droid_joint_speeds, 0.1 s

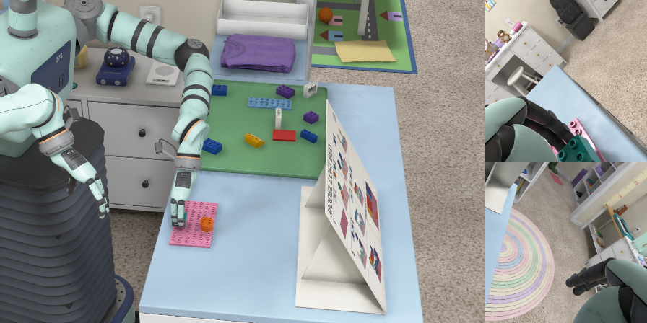R joints 111 117 -84 133 -126 91 -143, 413 -391 271, 0 0 -100, 93 -38 0, 81, tips 13 -10 103, 18 89 104, 3 90 105. L joints 85 24 -77 82 94 -53 11, 488 -117 36, -1 -1 -100, -22 97 0, 26, tips 13 -20 104, 17 -58 105, 4 -59 105. Torso joints 201. Base. Camera 1026 -1397 1204, -23 77 -59, 95 31 3

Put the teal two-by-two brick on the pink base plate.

[0.00, 0.00, 0.00, 0.00, 0.00, 0.00, 0.00, 0.00, 0.000, 0.000, 0.000, 0.000, 0.000, 0.000, 0.000, 0.000, 0.000, -0.07, -0.03, 0.02, -0.07, -0.04, 0.07, -0.10, 0.86, 0.000, 0.000, 0.000, 0.004, 0.009, -0.008, 0.000, 0.000, 0.000, 0.000, 0.000, 0.000, 0.00]
